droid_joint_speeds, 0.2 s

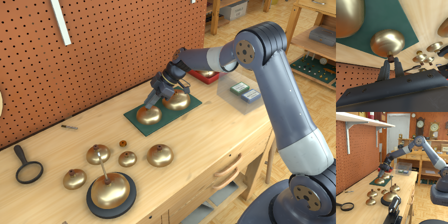R joints 5 50 66 46 57 -94, 671 80 74, 28 58 -77, -91 42 -1, 15. Torso joints 411. Base. Camera 29 487 715, 58 -46 -67, -63 -77 -2

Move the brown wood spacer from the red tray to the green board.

[0.00, 0.05, 0.00, 0.02, -0.04, -0.04, 1.00, 0.000, 0.000, 0.000, 0.00]
